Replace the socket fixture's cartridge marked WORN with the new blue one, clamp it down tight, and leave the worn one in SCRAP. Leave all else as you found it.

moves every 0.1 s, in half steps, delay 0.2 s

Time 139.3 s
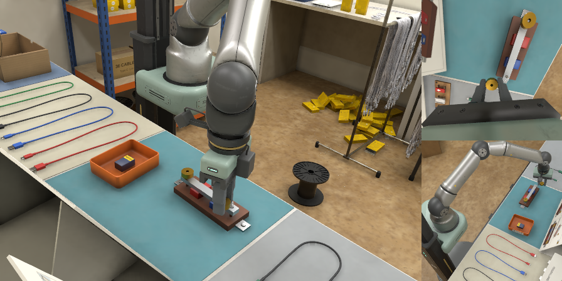C531 R511617383501600500535500594026e521527466

R511500521500410500500e485478511
R511504521500410500500e483478510
R511506521500410500500e484480508
R510508519500420500500
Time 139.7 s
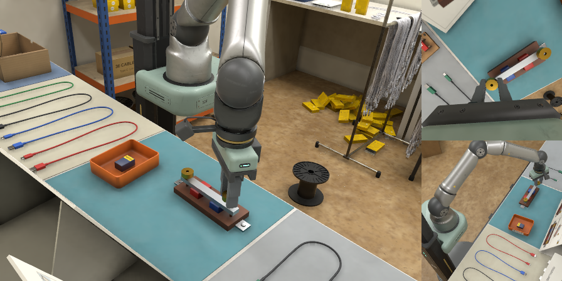C531 R514618388500600500466500594026e518521469

R507510512500436500500
R504508507500460500500
R502504500500482500500
R498500500
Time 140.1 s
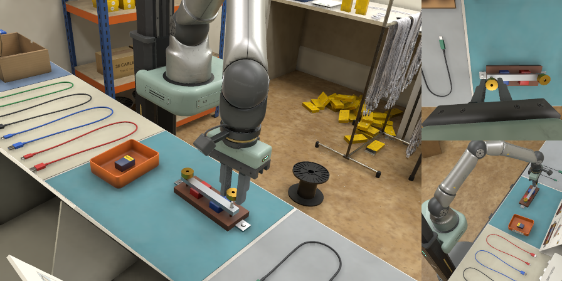C531 R516620391500600500421500561026e515518471

R500500500500498500500
hold
hold
R500502500
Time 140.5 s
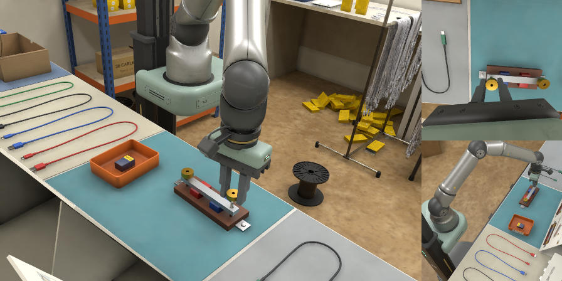C531 R516620391500600500418500557026e514518470

R499506498
R499510498
R500510500
R500510502
R500512500
